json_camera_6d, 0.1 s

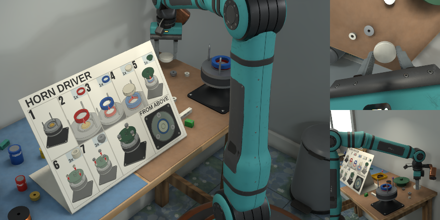R 4 -201 1604, 0 82 58, -100 -3 4, 52. Base. Camera 818, 0 -82 -58
{"arm": {"position": [0.004, -0.201, 1.604], "rotation": [-0.044, 0.575, -0.817, -0.999, -0.026, 0.036], "gripper": 0.052}, "base": [0.000, 0.000, 0.000]}

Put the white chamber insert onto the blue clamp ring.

{"arm": {"position": [0.034, -0.248, 1.533], "rotation": [0.095, 0.572, -0.815, -0.995, 0.054, -0.078], "gripper": 0.043}, "base": [0.000, 0.000, 0.000]}
